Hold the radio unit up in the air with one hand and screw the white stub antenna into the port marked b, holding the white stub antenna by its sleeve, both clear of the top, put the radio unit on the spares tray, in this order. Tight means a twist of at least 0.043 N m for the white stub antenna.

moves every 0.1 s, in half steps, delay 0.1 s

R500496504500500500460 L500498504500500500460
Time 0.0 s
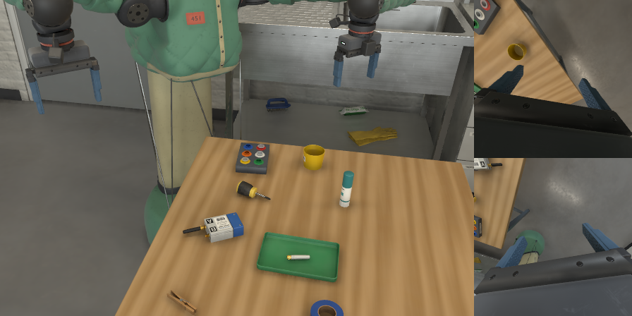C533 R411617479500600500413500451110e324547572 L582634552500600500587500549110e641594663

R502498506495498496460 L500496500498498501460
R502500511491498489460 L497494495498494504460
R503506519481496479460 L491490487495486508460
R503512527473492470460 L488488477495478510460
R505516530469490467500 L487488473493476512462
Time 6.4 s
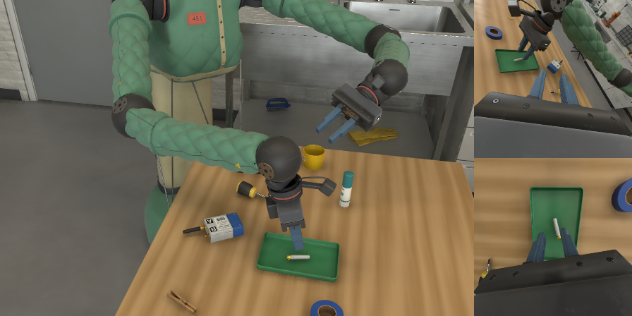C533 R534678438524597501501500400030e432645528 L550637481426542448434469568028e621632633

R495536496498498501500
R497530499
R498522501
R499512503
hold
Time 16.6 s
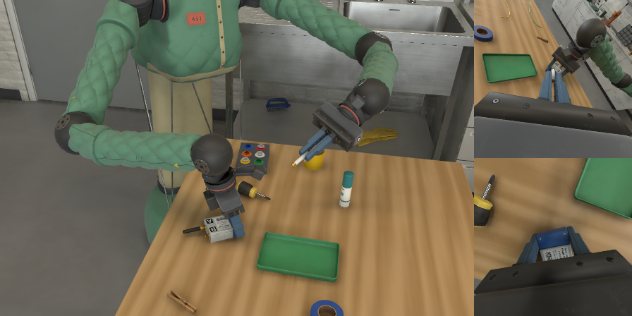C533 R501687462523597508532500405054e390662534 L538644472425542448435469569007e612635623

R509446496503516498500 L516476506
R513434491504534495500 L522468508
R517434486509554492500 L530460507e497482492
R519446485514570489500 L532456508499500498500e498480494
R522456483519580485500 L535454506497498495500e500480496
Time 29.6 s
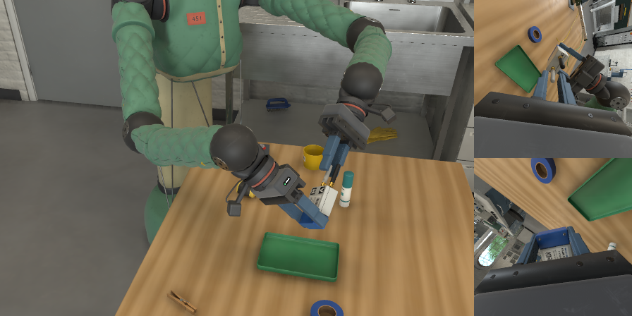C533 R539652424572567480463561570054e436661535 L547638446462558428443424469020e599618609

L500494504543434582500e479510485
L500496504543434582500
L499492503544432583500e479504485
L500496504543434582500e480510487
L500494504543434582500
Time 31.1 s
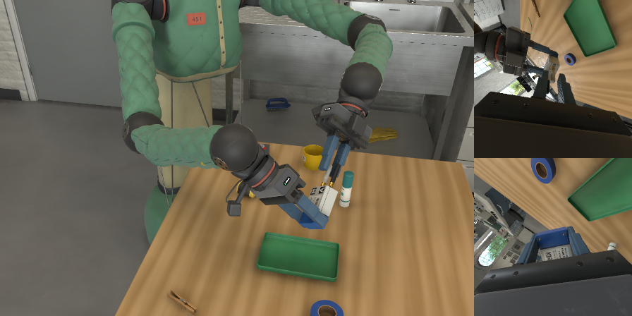C533 R539652424572567480463561570054e436661535 L547638446462558428564573525020e599616609

L500494504543436582500e480506487
L499498503543434582500
L499494503543434582500
L500496504543434582500e481512489
L500496504543432582500
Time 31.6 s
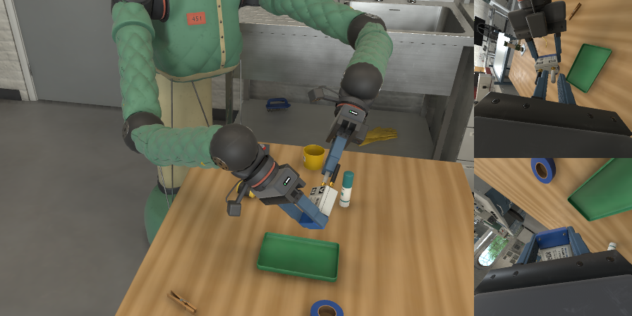C533 R539652424572567480463561570054e436661535 L547638446461558429478569569020e599615609

L500494504542434580500
L500494504543434582500e480508487
L500494504537444569500
L500494504519470537500
L500496504506490513500
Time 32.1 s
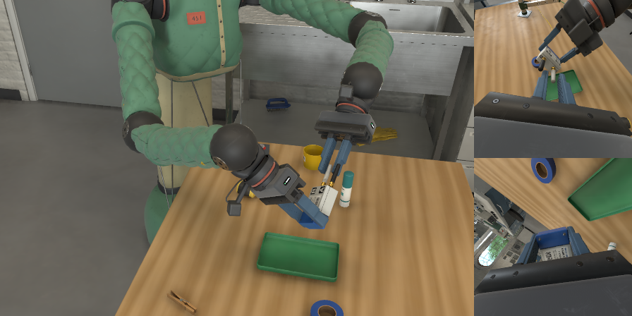C533 R539652424572567480463561570054e436661535 L547637446461558428419516557020e599614609

hold
hold
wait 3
L497498502
L496498500499500498480
hold
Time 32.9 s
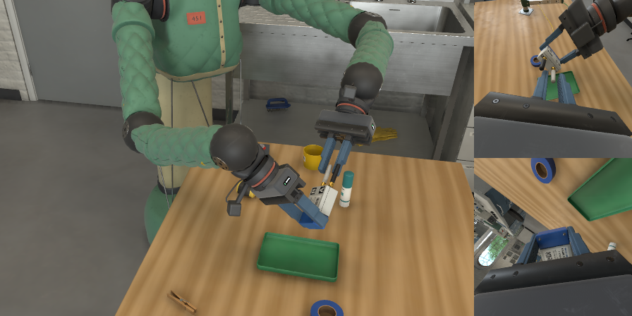C533 R539652424572567480463561570054e436661535 L546638445461558428419516556020e599614608

hold
L500496504
L500496504497504495500
L500496504484526468500
R499494503502502499500 L499496503468550440500e476510482
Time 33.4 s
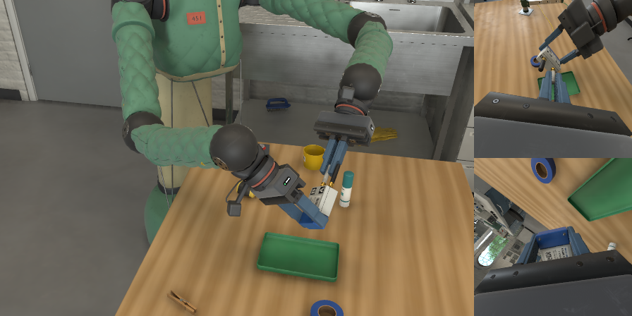C533 R539652424572567480463561570054e436661535 L546638445462558428421520558007e599615608

Re510486493 L499496503460562423500
L500496504457564418500
L500494504456566417500
R500496504500500500500 L502498506457566418500
L502496503456568417500
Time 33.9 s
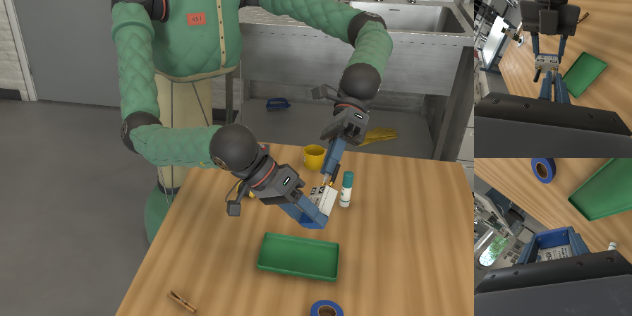C533 R539652424572566480463561570054e435661534 L546638445462558428494576565007e599615608

L500496504458564420500e477514484
L500496504458564420500
L500496504457566418500
L500496504456566417500e479512485
L500496504457564418500
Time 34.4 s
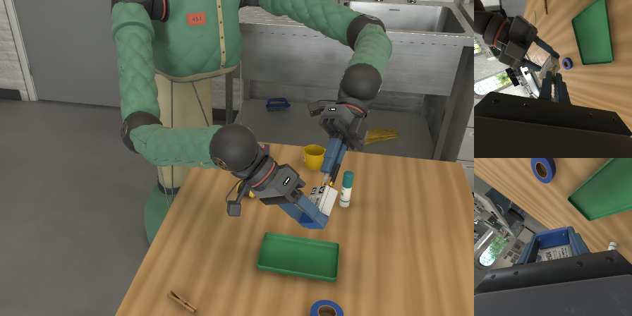C533 R539652424572566480463561571054e435661534 L546638445461558428575565512007e599617608

L500494504457564418500
L500496504457566418500
L499496503457566418500e476508482
L499496503456566417500
L500494504457564418500
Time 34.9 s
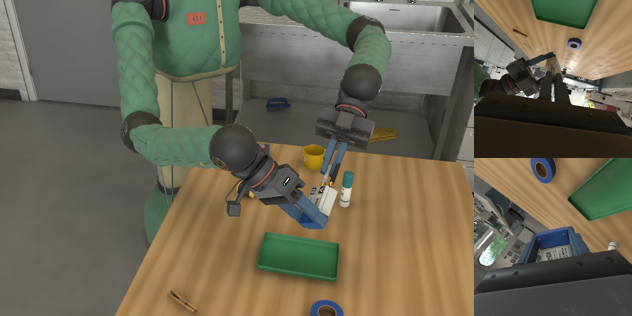C533 R539652424572566481463561571054e435661534 L546638445461558428585494449007e598617608

L500494504457564418500
L500496504457566418500e476512482
L499496503457566418500
L500496504456566417500
L500496504457564418500e479512485
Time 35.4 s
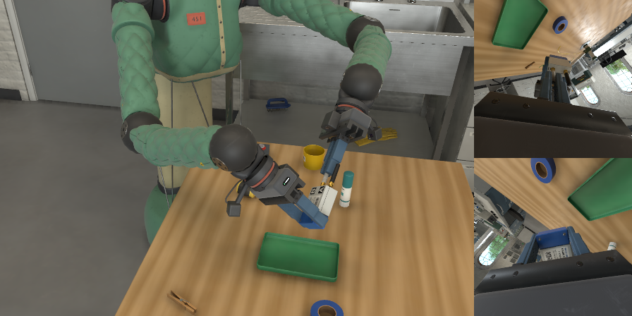C533 R539652424572566481463561570054e435661534 L546638445461558429517428432007e598618608

L500496504457566418500
L500494504457566418500e479508485
L500496504458564420500
L500494504470544443500
L500496504486518475500
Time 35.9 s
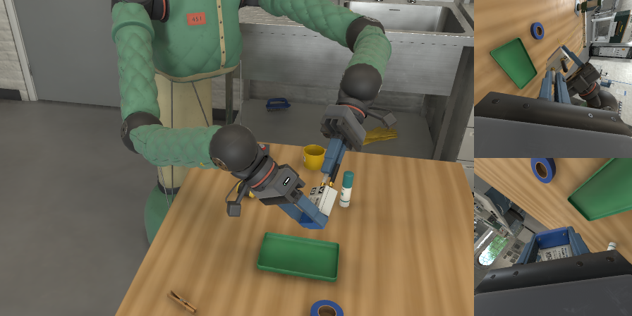C533 R539652424572566481463561570054e435661534 L546638445462558429434429477007e598618608

L500496504497504495500
hold
hold
L500496504500500500510
hold
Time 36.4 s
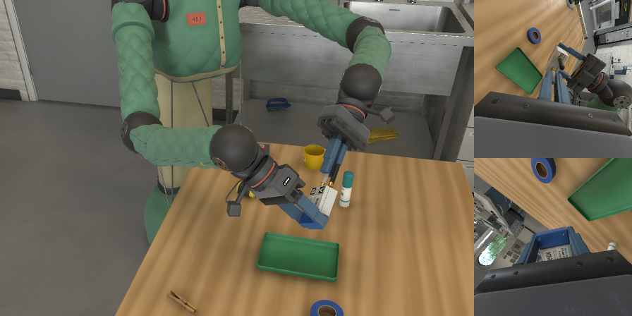C533 R539652424572566481463561570054e435661534 L546638445461558428430431482007e598618608

hold
R499494503500502500500
L500494504501498502500
R500496504 L500494504514478525500
L499494503530454557500e479504485
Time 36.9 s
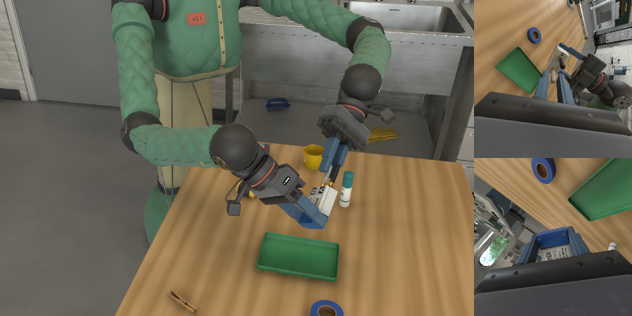C533 R539652424572566480464561570054e435661534 L546638445462558428435428476017e598618608

L499496503540438577500
L502494503542434580500
L500496504543432582500
L500496504543434582500e480510487
L499496503543434582500
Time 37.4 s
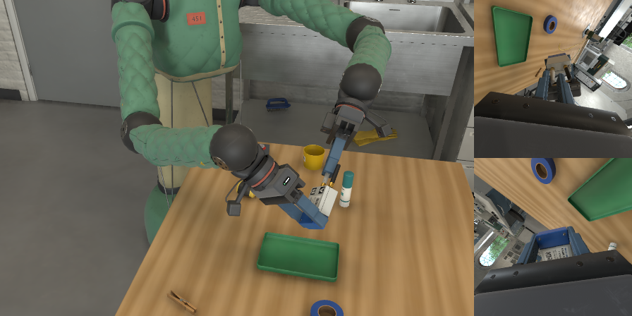C533 R539652424572566480463561570054e435661534 L546638445462558428518428432017e598617608

L500494504543434582500
L499496506543434582500e480510487
L500496504543434582500
L501494502543434582500
L499496503543434582500e476508482
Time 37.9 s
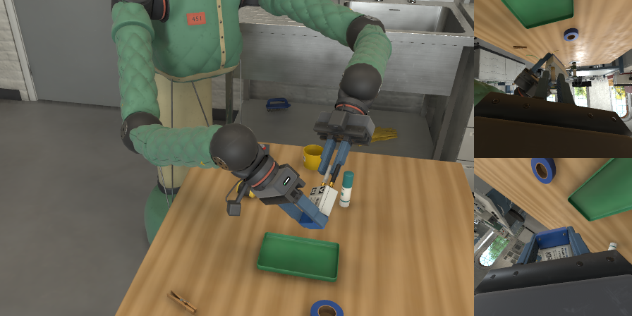C533 R539652424572566480463561570054e435661534 L546638445462558428586494449017e598617608

L500496504543434582500
L500494504542434580500
L500496504543434582500e477510484
L500496504543434582500
L500494504543434582500
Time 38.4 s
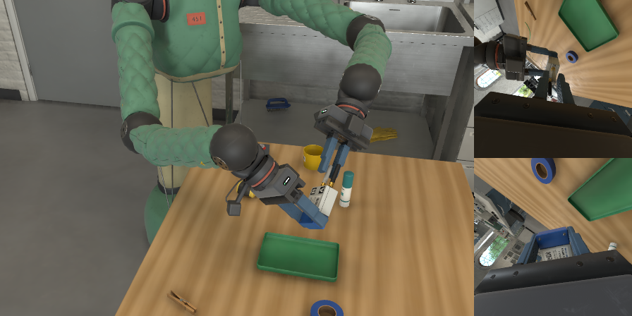C533 R539652424572566480463561570054e435661534 L546638445462558428574566514017e598616608

L500496504543434582500e480508487
L500496504543434582500
L500494504543432582500
L500496504542434580500
L500494504543434582500e480508487
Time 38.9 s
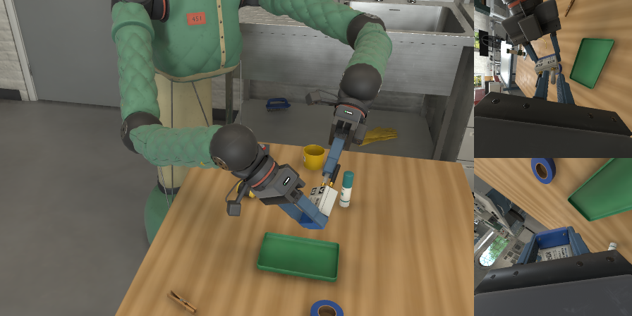C533 R539652424572566480463561570054e435661534 L546638445462558428493575565017e598615608

L500496504543434582500
L500494504543432582500
L500496504543432582483e481510489
L500494504531448563500
L499494503515476531500
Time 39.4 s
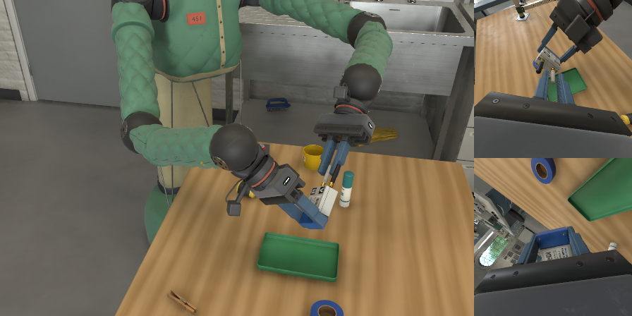C533 R539652424572566480463561570054e435661534 L546638445462558428421519558008e599614608

hold
hold
L500496504489516479500
L500496504471542447500e480516487
L500496504459560426500
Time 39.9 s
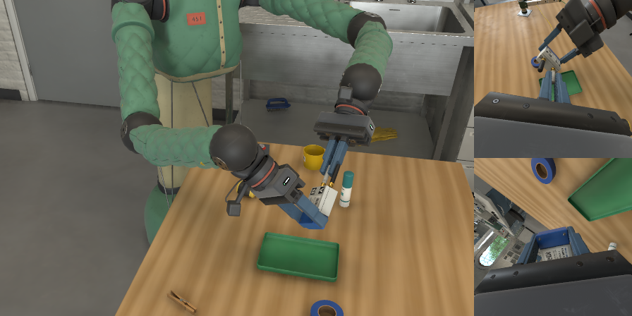C533 R539652424572566480463561570054e435661534 L546638445462558428431533564007e599614608

L500496504458564420500
L499494503457566418500e477514486
L499496503457566418500
L500496504456566417500
L500496504457566418500
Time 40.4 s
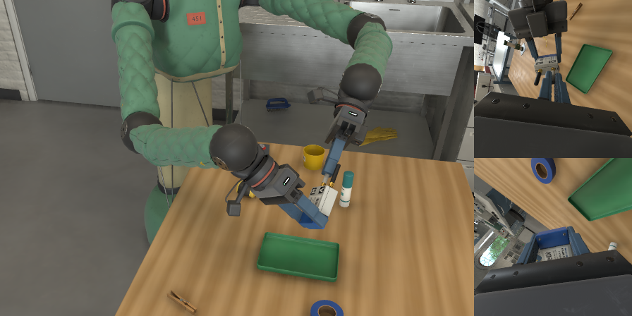C533 R539652424572566480464561571054e435661534 L546638445462558428514581557007e599616608

L502496503457566418500e476514482
L499496503457566418500
L499494503457564418500
L500494504457564418500e477514484
L500496504458564420500
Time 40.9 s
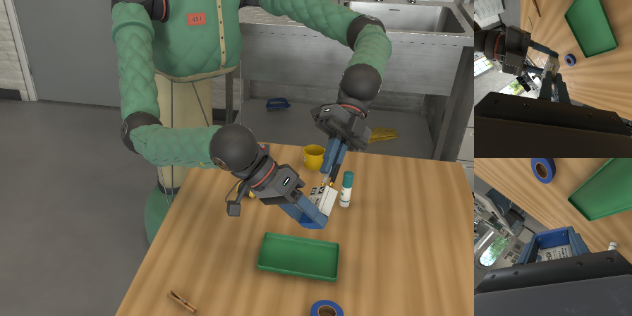C533 R539652424572566480464561571054e435661534 L546638445462558428585553497007e598617608

L500496504458564420500e477510484
L499496503457566418500
L499494503456566417500
L499496503456566417500e476510482
L500494504457564418500
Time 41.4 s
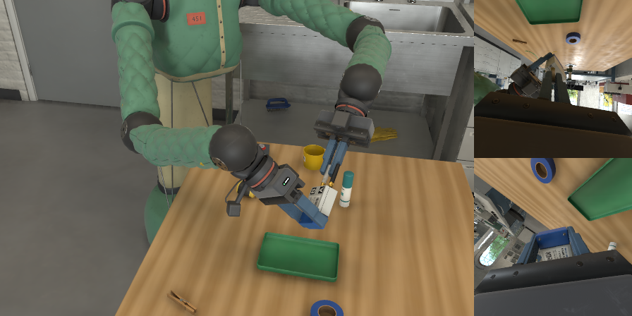C533 R539652424572566480464561571054e435661534 L546638445461558428576476439007e598617608

L502494503457564418500
L500496504457564418500
L500496504457564418500e479510485
L499496503456566417500
L499494503457566418500
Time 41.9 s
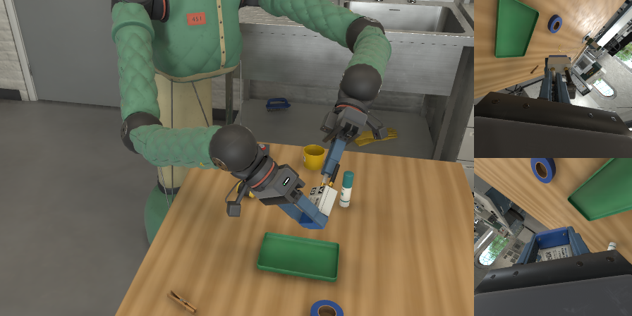C533 R539652424573566480463561570054e435661534 L546638445461558429496422438007e598618608

L500496504457564418500e479512485
L500494504457564418500
L502494503463554431500
L500494504479530464500e480506484
L500496504
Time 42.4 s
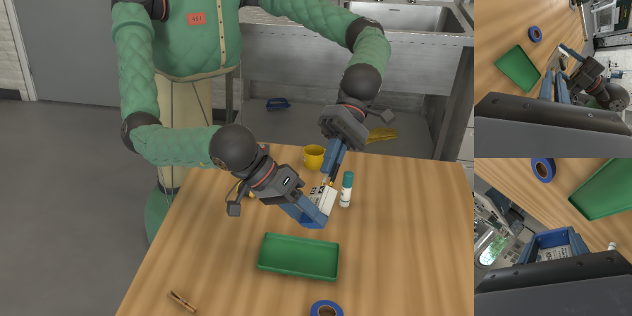C533 R539652424572566480463561570054e435661534 L546638445461558429430431482007e598618608

hold
hold
hold
L500496504500498500510
hold
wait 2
